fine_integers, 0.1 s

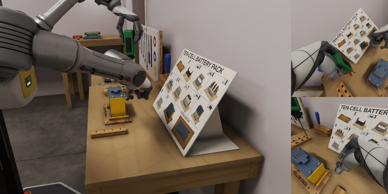R 545 -200 116, -13 49 -86, 97 26 0, 5, tips 17 35 122, 18 66 124, 7 46 80, -11 43 71. L 565 17 310, 2 0 -100, -92 39 -1, 36, tips 14 -24 134, 26 -76 135, 7 -77 136, -12 -71 131. Base. Camera 419 -1038 448, 18 91 -36, 98 -21 -2
54481,-20039,11628,-16384,-21305,-4389,475,1720,3547,12206,1840,6638,12367,663,4646,8012,-1065,4347,7112,56548,1650,30997,-17268,26093,-143,3601,1428,-2427,13374,2573,-7599,13548,671,-7696,13563,-1176,-7134,13074,0,0,0

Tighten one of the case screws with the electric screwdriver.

54490,-20054,11631,-16390,-21305,-4391,498,1695,3508,12202,1845,6624,12353,655,4669,8048,-1066,4347,7122,51704,-326,31663,-16245,26895,-140,2107,1727,-5630,12292,2303,-5643,13003,615,-6558,13224,-1140,-6773,12955,-19,3,2
